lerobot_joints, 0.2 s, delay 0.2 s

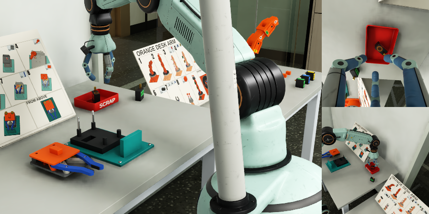R joints 21 49 51 2 70 2, 605 -246 947, 2 -4 -100, 91 -41 3, 47, tips 0 -31 147, 27 16 147, -28 16 147. Torso joints 253. Base. Camera -450 970 1443, 52 -78 -35, -83 -56 1
{"j1.pos": 21.3, "j2.pos": 48.5, "j3.pos": 51.0, "j4.pos": 1.7, "j5.pos": 70.4, "j6.pos": 2.5, "grip.pos": 33, "thumb_x.pos": 0.0, "thumb_y.pos": -31.5, "thumb_z.pos": 146.9, "index_x.pos": 27.2, "index_y.pos": 15.6, "index_z.pos": 147.0, "middle_x.pos": -27.6, "middle_y.pos": 15.8, "middle_z.pos": 146.5, "t1.pos": 252.5, "forward.pos": 0.0, "left.pos": 0.0, "turn_left.pos": 0.0}

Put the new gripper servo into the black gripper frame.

{"j1.pos": 26.0, "j2.pos": 44.6, "j3.pos": 56.9, "j4.pos": 1.3, "j5.pos": 68.3, "j6.pos": -19.7, "grip.pos": 33, "thumb_x.pos": 0.0, "thumb_y.pos": -31.6, "thumb_z.pos": 146.9, "index_x.pos": 27.1, "index_y.pos": 15.5, "index_z.pos": 147.0, "middle_x.pos": -27.9, "middle_y.pos": 16.0, "middle_z.pos": 146.5, "t1.pos": 252.5, "forward.pos": 0.0, "left.pos": 0.0, "turn_left.pos": 0.0}
